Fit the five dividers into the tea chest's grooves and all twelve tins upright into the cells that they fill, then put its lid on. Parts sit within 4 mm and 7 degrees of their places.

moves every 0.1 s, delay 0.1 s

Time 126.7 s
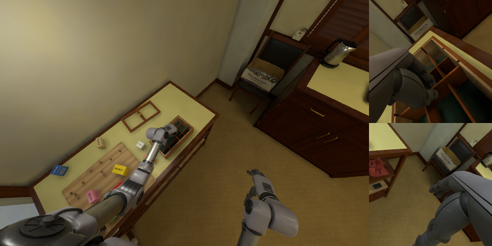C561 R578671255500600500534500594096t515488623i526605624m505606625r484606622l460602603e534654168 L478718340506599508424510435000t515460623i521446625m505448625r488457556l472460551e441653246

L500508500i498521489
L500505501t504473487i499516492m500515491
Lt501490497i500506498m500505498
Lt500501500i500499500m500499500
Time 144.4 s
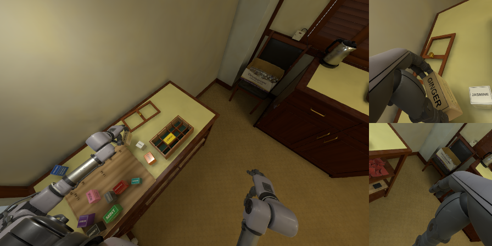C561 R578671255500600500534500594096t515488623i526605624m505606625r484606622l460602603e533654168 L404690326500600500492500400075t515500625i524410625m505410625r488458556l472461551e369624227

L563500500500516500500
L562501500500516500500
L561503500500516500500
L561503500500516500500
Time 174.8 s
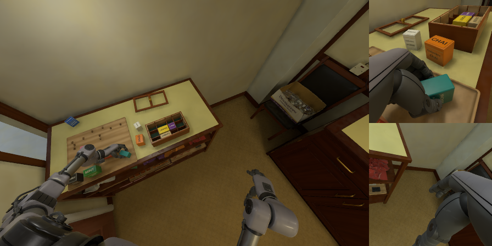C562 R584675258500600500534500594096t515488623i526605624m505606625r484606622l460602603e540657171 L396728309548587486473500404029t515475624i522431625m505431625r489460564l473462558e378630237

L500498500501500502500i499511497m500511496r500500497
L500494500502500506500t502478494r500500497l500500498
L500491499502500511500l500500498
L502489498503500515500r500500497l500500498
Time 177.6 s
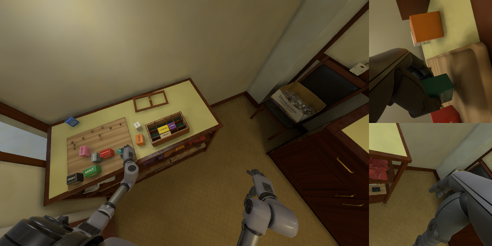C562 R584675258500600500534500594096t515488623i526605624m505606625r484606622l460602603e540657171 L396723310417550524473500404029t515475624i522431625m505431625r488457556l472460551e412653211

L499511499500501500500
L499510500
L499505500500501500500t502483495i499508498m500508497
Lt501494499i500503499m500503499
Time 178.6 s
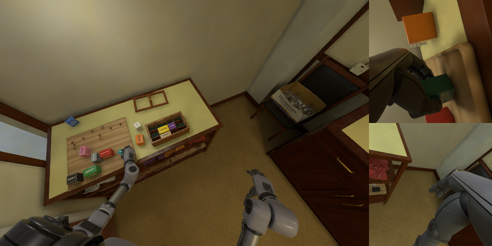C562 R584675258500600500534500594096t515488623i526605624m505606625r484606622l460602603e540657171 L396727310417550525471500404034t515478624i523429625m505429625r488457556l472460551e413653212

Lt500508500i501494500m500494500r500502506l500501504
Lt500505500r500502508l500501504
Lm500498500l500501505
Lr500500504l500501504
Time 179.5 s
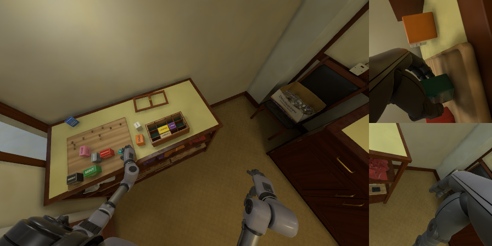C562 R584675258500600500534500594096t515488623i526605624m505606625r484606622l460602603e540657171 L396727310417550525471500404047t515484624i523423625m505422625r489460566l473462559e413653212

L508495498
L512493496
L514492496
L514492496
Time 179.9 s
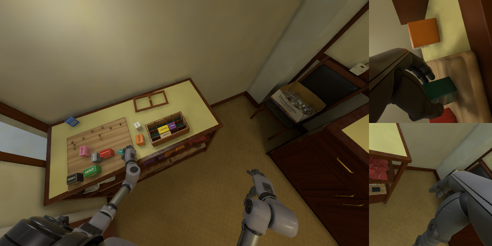C562 R584675258500600500534500594096t515488623i526605624m505606625r484606622l460602603e540657171 L400724308417550525471500404047t515484624i523423625m505422625r489460566l473462559e415653209

L512493496
L510494497
L507496498
L504498499
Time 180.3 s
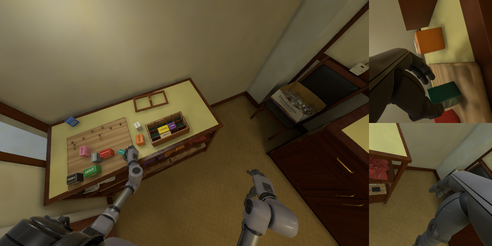C562 R584675258500600500534500594096t515488623i526605624m505606625r484606622l460602603e540657171 L404722307417550525471500404047t515484624i523423625m505422625r489460566l473462559e417654207

hold
hold
L500489502500502499500
L499479504499505497500t500502500i500498500m500498500
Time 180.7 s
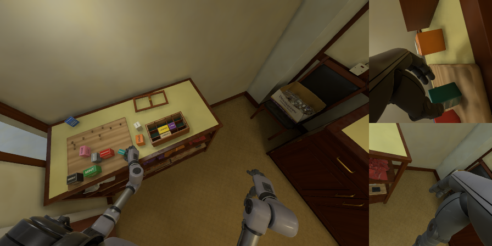C562 R584675258500600500534500594096t515488623i526605624m505606625r484606622l460602603e540657171 L405721307417550525471500404047t515484624i523423625m505422625r489460566l473462559e418654206

L497478509497511493500t500505500i501494500m500494500
L497481515495517489500t500507500i501492500m500493500
L497485520493523487500m500494500
L497490521491525486500
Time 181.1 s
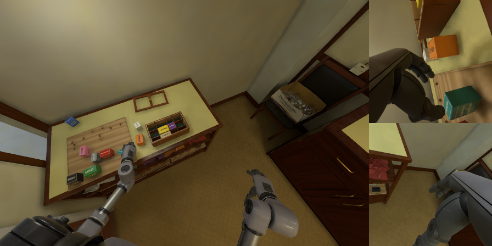C562 R584675258500600500534500594096t515488623i526605624m505606625r484606622l460602603e540657171 L405712314434564539448499415060t515490624i524415625m505416625r489460566l473462559e403647204

L496494517491522488500
L497497512493517490500
L497499509493515492500
L496499506492515493500
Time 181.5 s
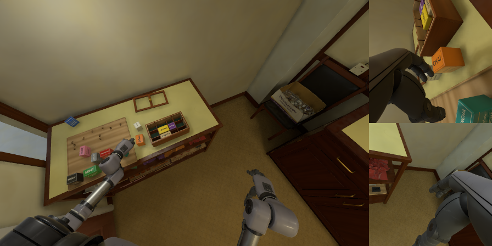C562 R584675258500600500534500594096t515488623i526605624m505606625r484606622l460602603e540657171 L404711320457577547426500433062t515491624i524415625m505415625r489460566l473462559e390640210

L495499504491515494500
L494500502490516494500
L494500500490516494500
L493500499490516494500
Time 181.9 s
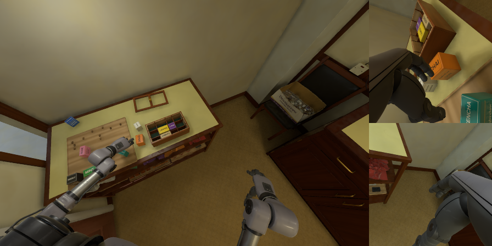C562 R583675258500600500534500594096t515488623i526605624m505606625r484606622l460602603e540657171 L403711321473585545414499450062t515491624i524415625m505415625r489460566l473462559e380633217

L493500497488517495500
L492499497488517496500
L491499494485520496500
L489499491482524496500
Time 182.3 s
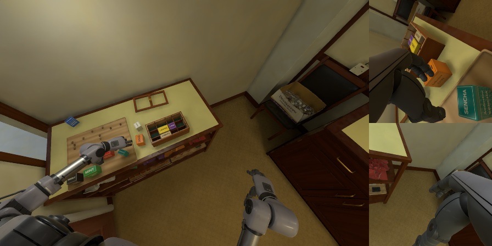C562 R584675258500600500534500594096t515488623i526605624m505606625r484606622l460602603e540657171 L400711319491594533403498477062t515491624i524415625m505415625r489460566l473462559e368618235

L489498490481526497500
L489499488482525498500
L490501487484522500500
L491501488486517502500
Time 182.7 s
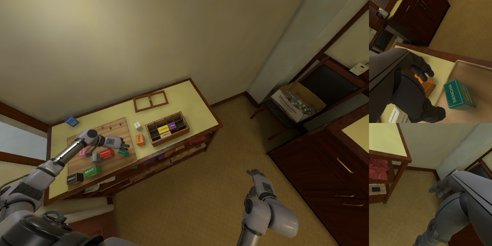C562 R584675258500600500534500594096t515488623i526605624m505606625r484606622l460602603e539657171 L395711313502599511401500514062t515491624i524415625m505415625r489460566l473462559e373622245

L494501491489512502500
L496501493493508502500
L498501496496504501500
L499501498498501501500
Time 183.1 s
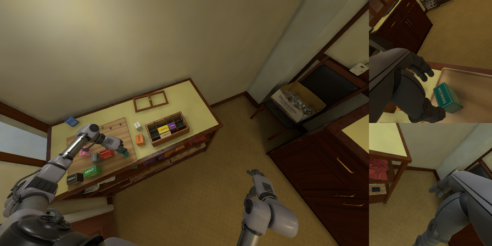C562 R584675258500600500534500594096t515488623i526605624m505606625r484606622l460602603e539657171 L393711310501600501404500527062t515491624i524415625m505415625r489460566l473462559e377626249

hold
hold
hold
L500505500500501500500
L500510500
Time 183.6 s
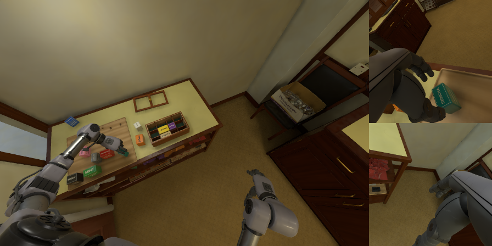C562 R584675258500600500534500594096t515488623i526605624m505606625r484606622l460602603e540657171 L394711310500600500404500527062t515491624i524415625m505415625r489460566l473462559e377627249

L501514500500501500500
L501515500t500497500i500503500m500502500
L500515500t500493500i499506500m500505500
L500512500
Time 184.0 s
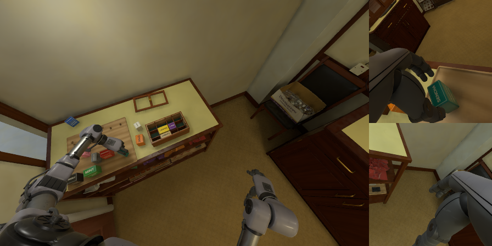C562 R584675258500600500534500594096t515488623i526605624m505606625r484606622l460602603e539657171 L394716310500600500404500528061t515491624i524415625m505415625r489460566l473462559e382631250

L500507500t500495500i499505500m500505500
L500504500t500496500i500505500m500505500
Li500505500m500505500
Lt500501500i500499500m500505500
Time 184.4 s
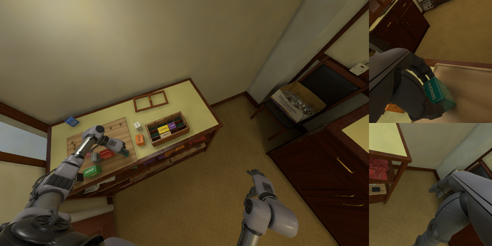C562 R584675258500600500534500594096t515488623i526605624m505606625r484606622l460602603e540657171 L394720310500600500404500528048t515484624i523422625m505421625r489460566l473462559e385633251

Lt501495499i500502500m500502499r500500499
Lt501487499i500505500m500504499r500500497l500500498
Lt501481497i499508499m500506498
Lr500500497l500500497
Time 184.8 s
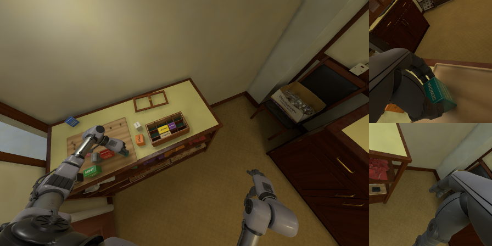C562 R584675258500600500534500594096t515488623i526605624m505606625r484606622l460602603e540657171 L394720310500600500404500528046t515483624i523422625m505422625r489460564l473462558e385633251

Lt501482497i499510499m500509498r500500497
Ll500500498
L500495500r500500497l500500498
L500485500r500499497l500500498
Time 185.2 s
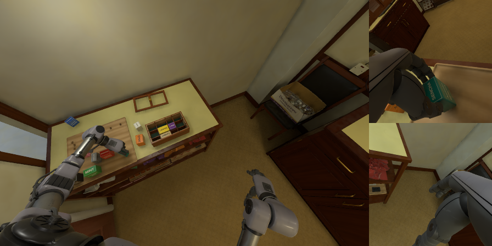C562 R584675258500600500534500594096t515488623i526605624m505606625r484606622l460602603e540657171 L394720310500600500404500528045t514483624i523423625m505423625r489460561l473462556e385633251

L500472501
L502460502500499500500r500499497l500499498
L513456506500497500500
L528459512500494499500
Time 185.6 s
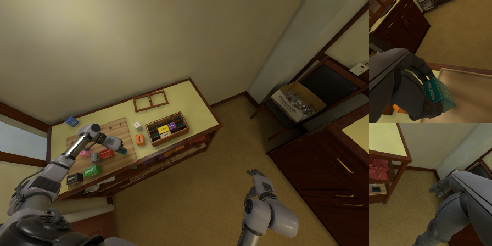C562 R583675258500600500534500594096t515488623i526605624m505606625r484606622l460602603e540657171 L395706311499600500404499527045t514483624i523423626m505423625r488458557l473461553e373622248

L543469517500491499500r500499499l500499498
L551481521500488499500
L555491523500487499500
L556494524500487499500
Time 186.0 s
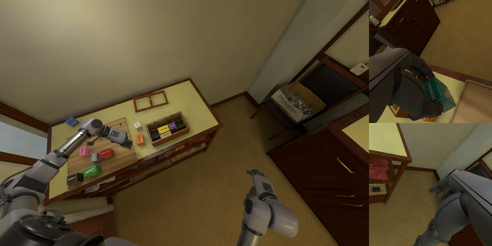C562 R583675258500600500534500594096t515488623i526605624m505606625r484606622l460602603e540657171 L411695317499600500401499515045t514483624i523423626m505423625r488458556l472460551e374622249

L557496525500487500500
L555498524500488500500
L557499524501488500500
L557500524501487500500
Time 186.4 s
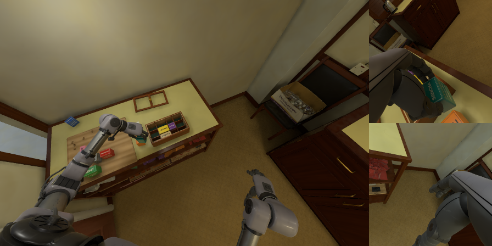C562 R584675258500600500534500594096t515488623i526605624m505606625r484606622l460602603e539657171 L438694329500600500400500494045t514483624i523423626m505423625r488457556l472460551e398643253

L556502524500487500500
L557504525500487500500
L556505524501488500500
L555506523501488500500
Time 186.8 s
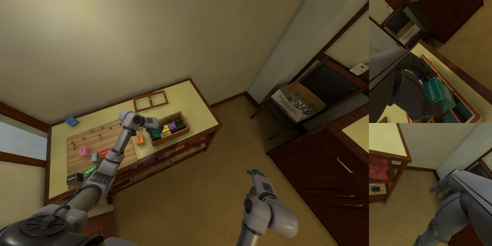C562 R584675258500600500534500594096t515488623i526605624m505606625r484606622l460602603e539657171 L462695340500600499403500475045t514483624i523423626m505423625r488457556l472460551e426652259

L549507520501489501500
L540507517501491501500
L529509512501493500500
L516510508501496500500
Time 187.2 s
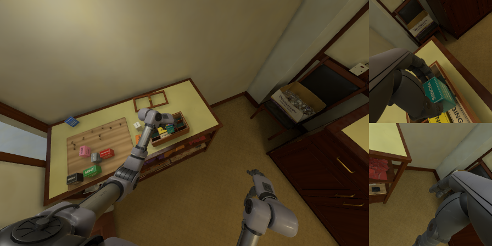C562 R584675258500600500534500594096t515488623i526605624m505606625r484606622l460602603e539657171 L482697348500600500408500461045t514483624i523423626m505423625r488457556l472460551e446651262

L508509504
Lt503482496l500499500
hold
hold
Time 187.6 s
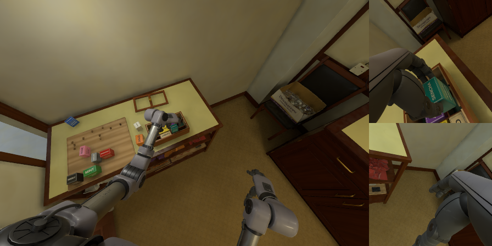C562 R584675258500600500534500594096t515488623i526605624m505606625r484606622l460602603e540657171 L485700350500600500409500458045t515483624i523423626m505423625r488457556l472460551e448651263

hold
L499501500500500499500
L499502501499500498500
L499503501
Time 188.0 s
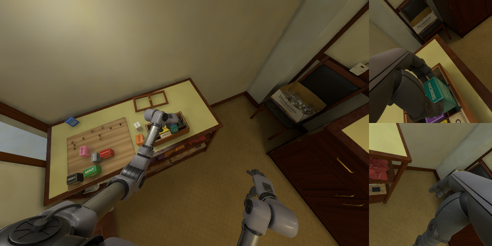C562 R584675258500600500534500594096t515488623i526605624m505606625r484606622l460602603e540657171 L485700350501600500409501458045t516483624i523423626m505423625r488457556l472459551e448651263

L499504501
L500507500
L500510500t501482497i499510498
L500511500
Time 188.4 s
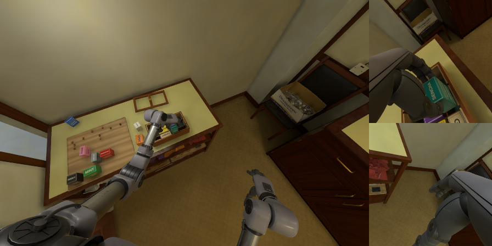C562 R584675258500600500534500594096t515488623i526605624m505606625r484606622l460602603e540657171 L485703350502600499409501458045t516483624i523423626m505423625r488457556l472459551e447651264

L500511500
L500510500
L500509500
L500507500
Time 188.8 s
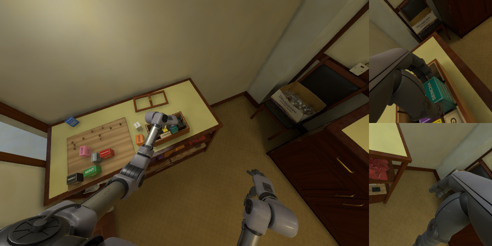C562 R584675258500600500534500594096t515488623i526605624m505606625r484606622l460602603e540657171 L485707350502600499409501459045t515483624i523423625m505423625r488457556l472459551e447651264

L500506500
hold
hold
hold
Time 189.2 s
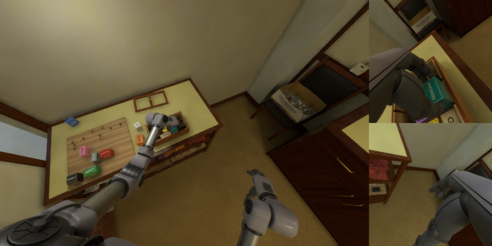C562 R584675258500600500534500594096t515488623i526605624m505606625r484606622l460602603e540657171 L485710350502600499409501458045t515483624i523423625m505423625r488457556l472459551e448650264

L500506500
L500512500
L500514500
L500512500t501486498i500507499m500506499
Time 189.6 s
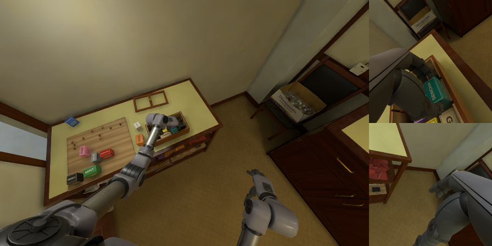C562 R584675258500600500534500594096t515488623i526605624m505606625r484606622l460602603e540657171 L485712350502600499409501458045t515483624i523423625m505423625r488457556l472459551e448650265

L500509500t500495500i500502500m500502500
L500506500t500501500i500499500m500499500
hold
L500502500500501500500i500499500m500499500
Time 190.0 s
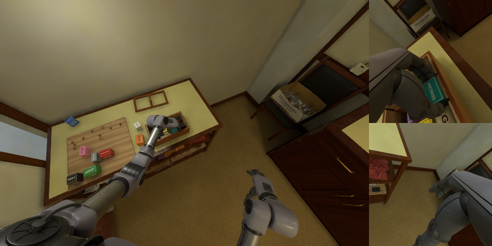C562 R584675258500600500534500594096t515488623i526605624m505606625r484606622l460602603e540657171 L485716350502600499409502458047t515484624i523422625m505422625r488457556l472459551e448650266

Lt500501500i500499500m500499500
Lt500503500i500497500m500497500
Lt499504500i500497500m500497500
hold
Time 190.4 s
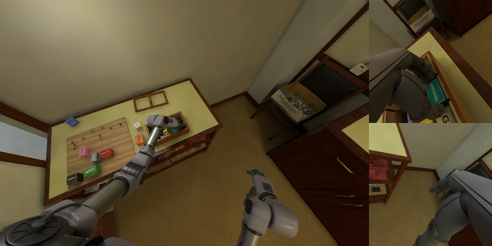C562 R584675258500600500534500594096t515488623i526605624m505606625r484606622l460602603e540657171 L485716350502600499409501459051t515486624i523420625m505420625r488457556l472459551e449650266

L499500499t499504500
L495491498500499500500t499504500
L489482499500497500500t500504500i500499500m500499500
L474479499500493500500t500504500i500496500m500496500r500502505l500502504
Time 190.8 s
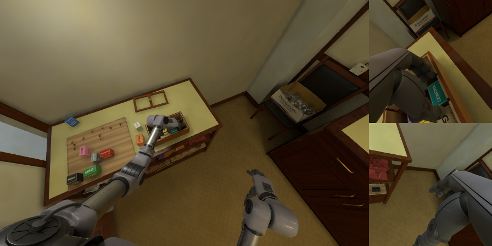C562 R584675258500600500534500594096t515488623i526605624m505606625r484606622l460602603e540657171 L484715350502600499409501459056t515489624i524418625m505418625r488457556l472459551e448650265

L458481499500489500500t500504500i501494500m500494500r500503506l500501504
L445487498500485500500r500502508l500501504
L438493498500483500500i500498500l500501504
L435495497500483500500r500500504l500501504
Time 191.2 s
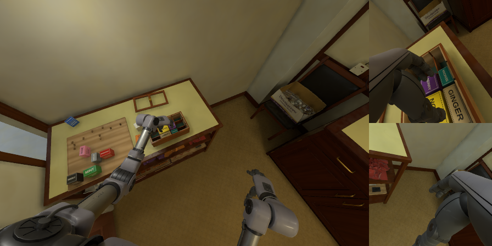C562 R584675258500600500534500594096t515488623i526605624m505606625r484606622l460602603e540657171 L465707349502600500418501442066t514493624i524413625m505413625r489460563l473461555e428653257

L435495497500483500500l500501504
L435497498500483500500l500501502
L434498498500482500500t501500500
L436499498500483500500
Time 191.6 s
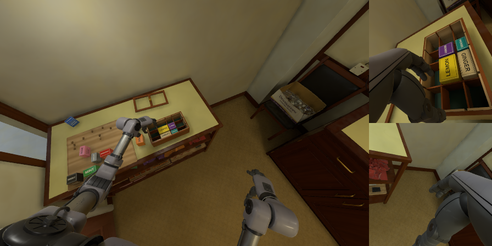C562 R584675258500600500534500594096t515488623i526605624m505606625r484606622l460602603e540657171 L440705348501600500434501425066t514494624i524413625m505412625r489460566l473462559e411650251

L436500498500483501500
L434501498500482501500
L436502497500483500500
L434504497500483501500
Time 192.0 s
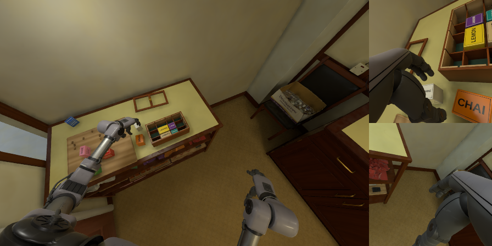C562 R584675258500600500534500594096t515488623i526605624m505606625r484606622l460602603e540657170 L408705347501600500458501409066t515494624i524413625m505412625r489460566l473463559e388638246

L435505498500483501500
L437505498500482501500
L441505498500483501500
L448505498500486501500
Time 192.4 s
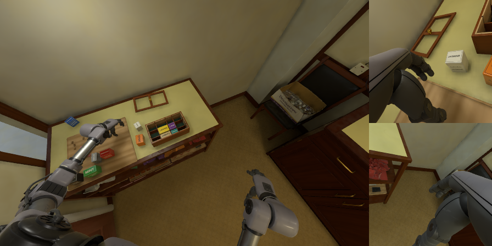C562 R584675258500600500534500594096t515488623i526605624m505606625r484606622l460602603e540657171 L380707346500600500483500401066t515494624i524413625m505412625r489460566l473463559e379630246

L458505498500489500500
L471506499500492500500
L482506500500495501500
L493504500
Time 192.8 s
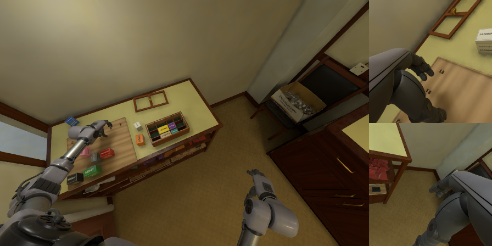C562 R583675258500600500534500594096t515488623i526605624m505606625r484606622l460602603e540657171 L364709345501600500498500400066t515494624i524413625m505412625r489460566l473463559e379628248

hold
hold
L500500500
B500500501
B497498509
